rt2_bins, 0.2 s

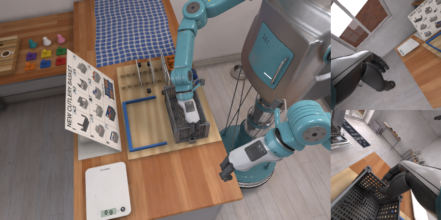R 466 88 111, 3 10 -99, 12 99 11, 13, tips 15 32 124, 21 60 125, 4 60 125. L 480 390 393, 0 0 -100, -100 1 0, 40, tips 15 -19 124, 21 -74 125, 4 -74 125. Base. Camera 706 564 1027, -15 -54 -83, -94 34 -5

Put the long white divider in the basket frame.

0 128 128 128 128 128 128 220 128 129 128 128 128 128 128 128 128 128 128 128 128 128 128 149 128 128 128 128 128 128 128 128 128 128 128 128
